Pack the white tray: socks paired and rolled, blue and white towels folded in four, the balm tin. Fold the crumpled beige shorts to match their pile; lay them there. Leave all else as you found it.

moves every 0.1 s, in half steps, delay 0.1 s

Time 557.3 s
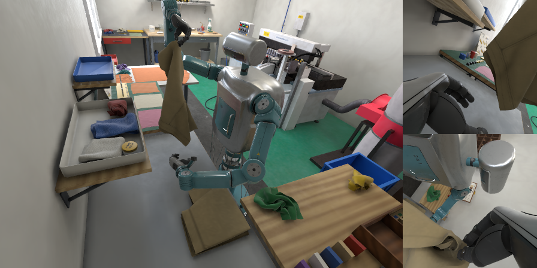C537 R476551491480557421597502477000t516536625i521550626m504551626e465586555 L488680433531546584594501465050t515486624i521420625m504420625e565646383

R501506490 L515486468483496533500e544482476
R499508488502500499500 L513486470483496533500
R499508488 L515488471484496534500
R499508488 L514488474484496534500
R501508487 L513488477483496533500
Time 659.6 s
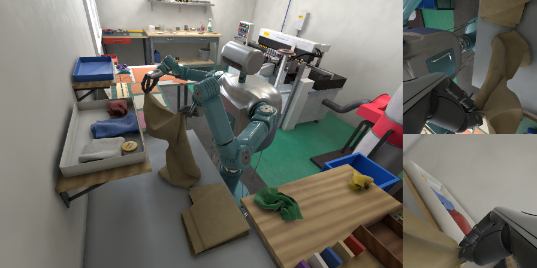C537 R432616498464586464446449433000t514537625i521549625m505552626e474622595 L487604426425542551435436458000t516465625i521450625m505453626e541625382

R506474506498502504500 L503506493e517498489
R508474504497502502500 L504508492e518498488
R508474504497502502500 L503510491e518500488
R508470504498502504500 L503510491e519500490
R509468506498504504500 L504510492e521498488
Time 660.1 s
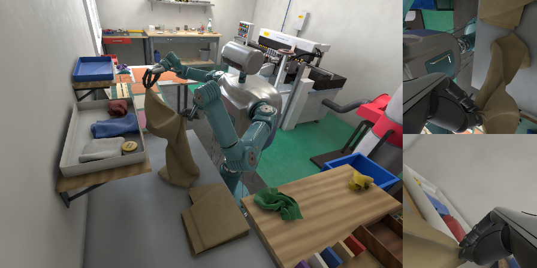C537 R433609499461584462446446435000t514537625i521549625m505552626e474619595 L488607424425542551435436458000t516465625i521450625m505453626e546624378

R509468506497504502500 L504510492e521498488
R509470506497502502500 L503512491e521500488
R509468506498502504500 L503510491e519498490
R507470507498504504500 L504510492e519498490
R509470506497504502500 L506508491e519498490
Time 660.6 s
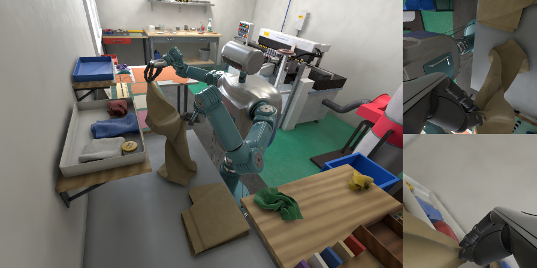C537 R436600501457582461446442439000t514537625i521549625m505552626e474616595 L489609422425542551435436458000t516465625i521450625m505453626e552624375

R508470504497502502500 L503508491e518494491
R508472504498502504500 L503508491e521498491
R506476506498502504500 L504508492e516500495
R506478506 L504508495
R505480504498502501500 L501506494
